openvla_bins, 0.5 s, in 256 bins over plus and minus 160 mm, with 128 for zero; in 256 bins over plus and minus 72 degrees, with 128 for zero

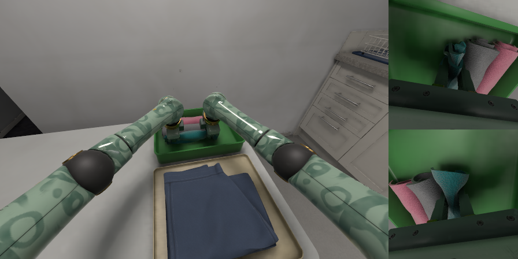R 63 21 710, -5 51 86, 17 85 -50, 20. L -93 36 691, -6 51 86, -17 -85 49, 17. Base. Head -6 42. Camera 527, 0 -74 -67

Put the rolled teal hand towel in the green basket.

127 125 130 130 128 128 24 127 126 132 130 128 128 26 128 128 128 128 128
